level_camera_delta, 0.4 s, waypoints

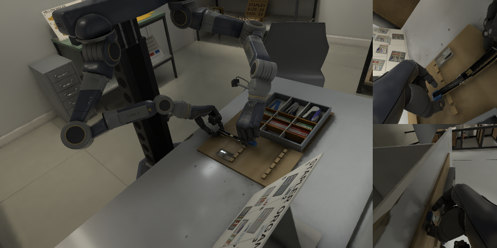R 21 625 743, 56 70 -45, 66 -4 75, 16, tips 14 25 124, 15 69 126, 6 44 73, -10 39 64, -21 39 59. L 125 605 647, 13 98 -12, 69 0 72, 14, tips 15 -26 124, 15 -68 125, 6 -42 72, -10 -40 66, -22 -40 59. Base. Camera 1397, -10 61 79, 99 16 0

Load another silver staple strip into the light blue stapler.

R475466509511517501491t502505500i500493500m500500501r500501501l500500501 L510465552505489506499t500501499i500501500m500499502r500500501l500500501 B500500500
